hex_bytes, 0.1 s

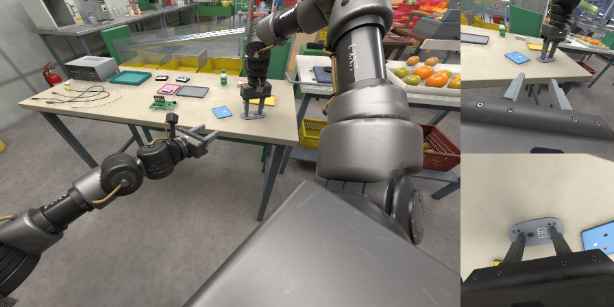R 98 388 631, 0 100 0, -97 0 -23, 50. L -72 350 453, 53 20 82, 84 0 -54, 50. Camera 404, 0 71 70, 100 0 0

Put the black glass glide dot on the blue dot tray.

7F47FB7C08008008008C58008008008008008008C3
